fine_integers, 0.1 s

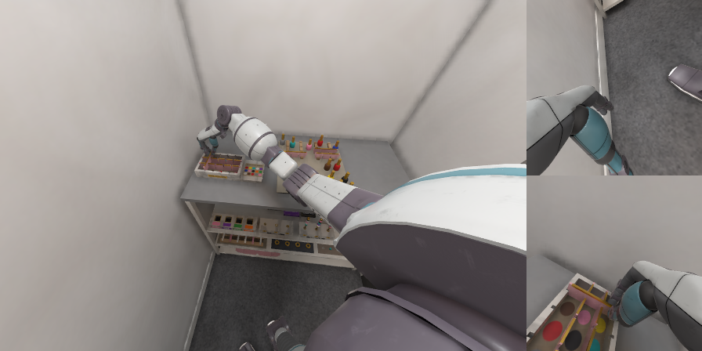R 849 -173 927, 5 4 -100, 66 75 6, 0, tips 21 48 153, 30 67 155, 5 69 155. L 78 366 272, -48 25 -84, -85 9 51, 119, tips 22 14 152, 30 -130 154, 6 -130 154. Base. Head -32 49. Camera 102 -41 1541, 56 -35 -75, -52 -85 0
84900,-17335,92732,10964,29095,895,7,2093,4761,15324,2975,6721,15455,530,6893,15482,7808,36567,27208,18316,-21549,-7616,11900,2152,1363,15191,2990,-12969,15356,579,-13019,15446,0,0,0,-5504,8485

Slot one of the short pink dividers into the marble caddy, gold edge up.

84914,-17285,92630,10980,29130,906,0,2126,5462,15125,2949,6137,15238,548,6641,15386,7787,36565,27202,18314,-21549,-7617,11900,2152,1363,15191,2989,-12963,15359,579,-13012,15448,-9,-6,-1,-5493,8484
